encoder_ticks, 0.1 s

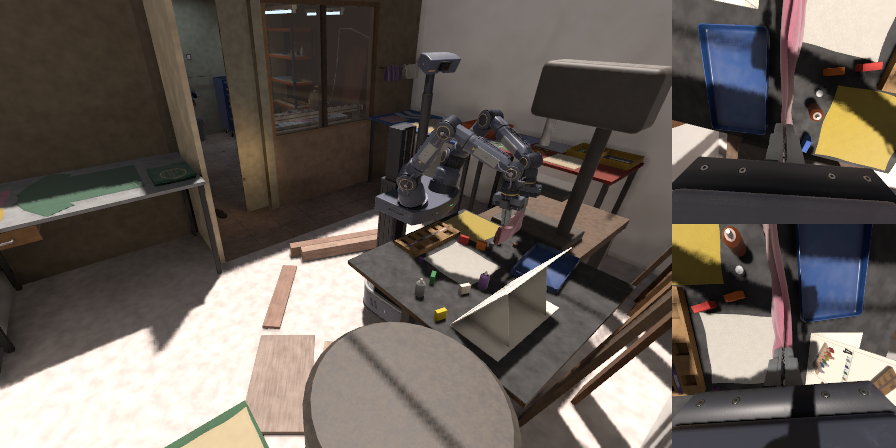R joints -22 35 -18 82 -12 60 -78, 551 -172 1034, 11 0 -99, 99 1 11, 2. L joints -39 48 -21 72 -6 64 -63, 550 2 1034, 11 0 -99, -99 -1 -11, 2. Torso joints 545. Base. Camera 989 -1538 1759, -64 58 -51, 67 74 0
1798,2451,1843,2980,1914,2735,1155,2,1601,2599,1809,2863,1981,2779,1326,2,545,0,0,2048

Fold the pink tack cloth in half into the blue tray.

1767,2505,1835,2919,1933,2739,1172,1,1645,2593,1805,2851,1972,2767,1288,0,545,0,0,2048
